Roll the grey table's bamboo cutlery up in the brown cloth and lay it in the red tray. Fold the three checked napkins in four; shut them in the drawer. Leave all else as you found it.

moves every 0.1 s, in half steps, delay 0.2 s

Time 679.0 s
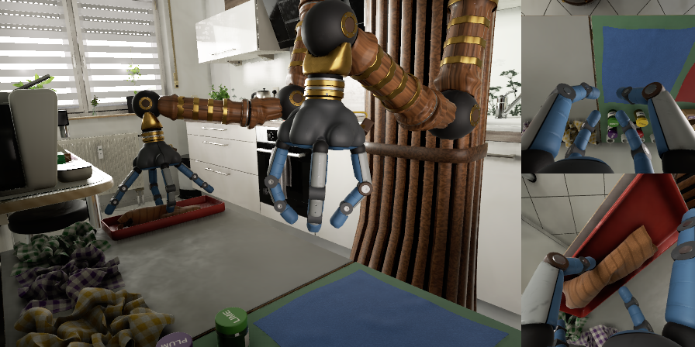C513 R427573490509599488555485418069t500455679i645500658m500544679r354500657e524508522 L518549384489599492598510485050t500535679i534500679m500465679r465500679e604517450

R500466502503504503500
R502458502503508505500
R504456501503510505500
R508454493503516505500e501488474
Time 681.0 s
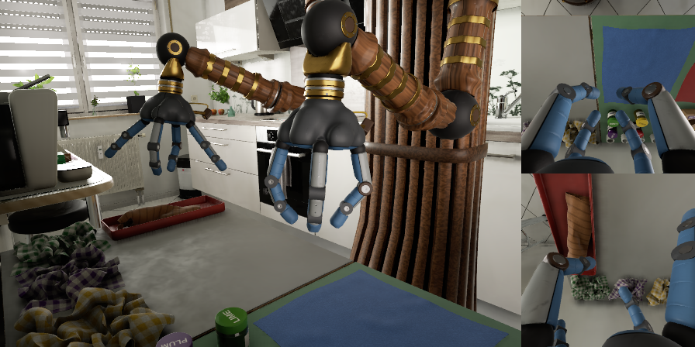C513 R437541466484598488489487402070t500455679i645500658m500544679r354500657e540507512 L518549384489599492598510485050t500535679i534500679m500465679r465500679e604517450

R502502502500502500500
hold
hold
Rm500501500
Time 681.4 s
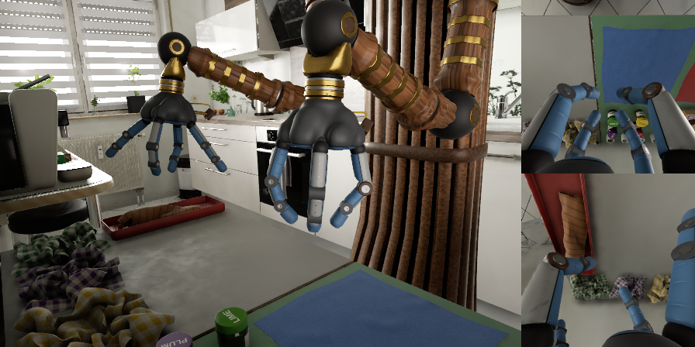C513 R437541464483598488486486402070t500455679i645500658m500544679r354500657e541507512 L518549384489599492598510485050t500535679i534500679m500465679r465500679e604517450

Rt500491502i496500503m500510502r505500504
Rt500473505i485500511m500530505r516500512
Rt500454504i473500517m500550503r528500518
Rt500448498i478500512m500552497r530500517
Rt500466495m500537494
Rt500482495i494500500
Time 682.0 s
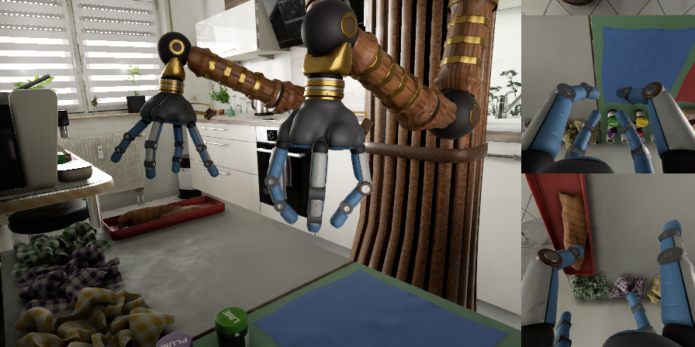C513 R437541464483598488486486402164t500409684i618500677m500592684r380500674e541507512 L518549384489599492598510485050t500535679i534500679m500465679r465500679e604517450

Rt500492497i495500500
Rt500495499
Rt500499500i498500501
R500502502t500507500i496500500m500497500r504500500 Lt500503500i503500500m500497500r497500500
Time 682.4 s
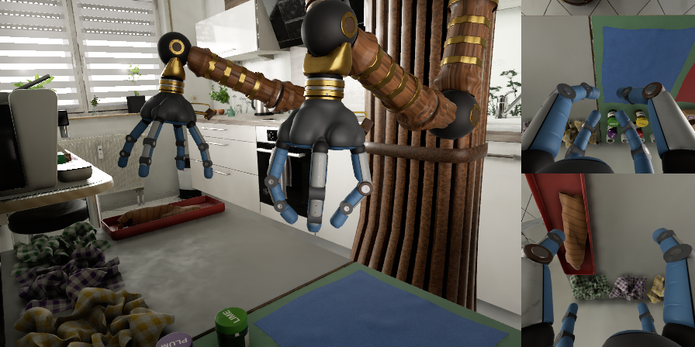C513 R437541464483598488486486402196t500390679i611500678m500610679r389500679e541507512 L518549384489599492598510485050t500535679i534500679m500465679r465500679e604517450

R498502500t500513500i491500500m500491500r509500500 L493498505t500508500i509500500m500491500r492500500
R495502497t500511500i488500500m500488500r512500500 L485496505t500513500i514500500m500486500r486500500
R489504496t500509500i488500500m500489500r511500500 L474496507t500516500i517500500m500483500r483500500
R485504493498500502500t500506500i488500500m500489500r511500500 L465496509500500502500t500517500i518500500m500482500r482500500
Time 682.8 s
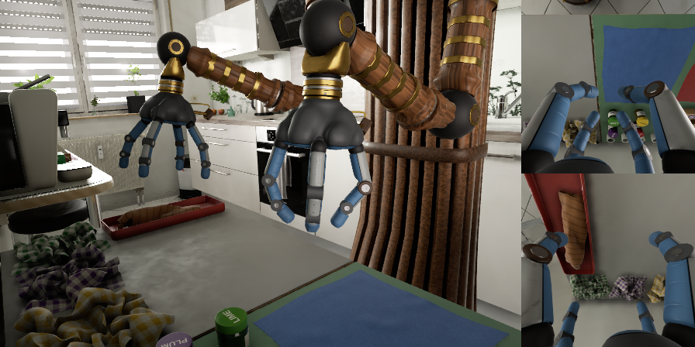C513 R437541464483598488486486402180t500401679i601500679m500601679r399500679e541507511 L516548384489599492598510485065t500543679i542500679m500458679r458500679e603517449

R482504488t500505500i488500500m500489500r511500500 L457494511t500516500i517500500m500483500r483500500
R482506488t500505500i488500500m500489500r511500500 L452494512498500502500t500511500
R480506488t500506500i488500500m500489500r511500500 L451494510
R480506488t500507500i489500500m500488500r511500500 L451494510
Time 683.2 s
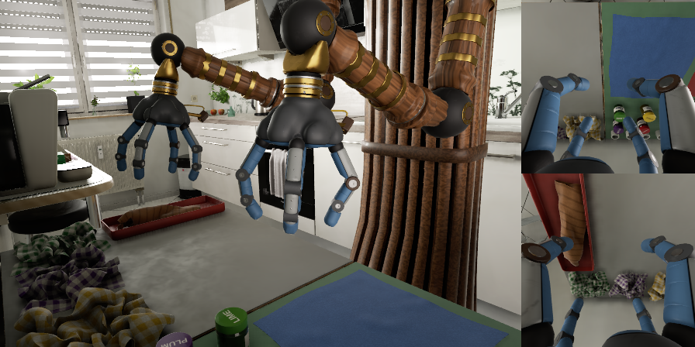C513 R433542461483598487486485402162t500408679i587500679m500589679r411500679e539505509 L508547385488599492598510485102t500561679i560500679m500439679r440500679e599515447

R480506488498500502500t500508500i495500500m500495500r504500500 L451496510500500502500
R482508490t500509500i497500500m500495500r505500500 L451498510497500503500
R482508490t500509500i498500500r504500500 L450498512
R482508488500500502500t500499500i495500500m500496500r504500500 L452498512
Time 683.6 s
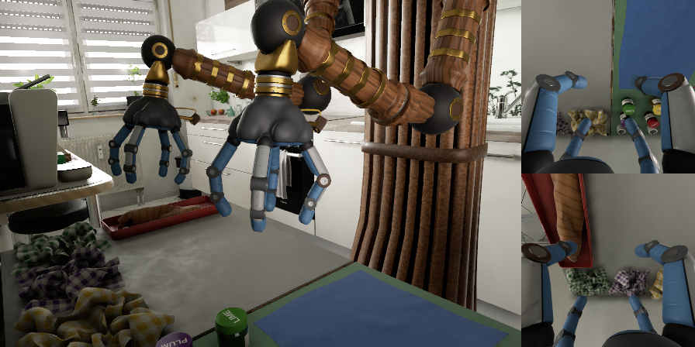C513 R428544457483598487486484402140t500418679i576500679m500578679r421500679e535502505 L495546387487599490598511485109t500565679i564500679m500436679r436500679e591512444

R484508488t500502500i490500500m500490500r510500500e482478472 L451498510499500504500
R484508490i501500500m500499500r501500500 L451500510
R484508490498500502500t500504500i499500500m500498500r503500500 L453500510497500503500
R482508490t500503500i505500500m500504500r496500500 L453502510
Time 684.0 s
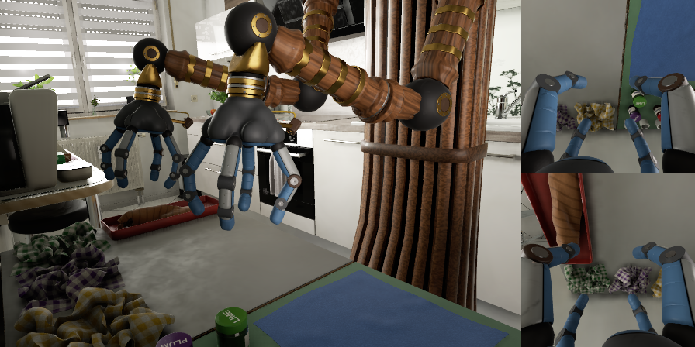C513 R424545454482598487487484402129t500422679i570500679m500571679r429500679e533500501 L484546389486598490598512485109t500565679i564500679m500436679r436500679e584509442

R484510490 L453504510497500503500
R484510490 L450506512
R484510490 L451506510497500503500
R484510490500500502500 L453508510
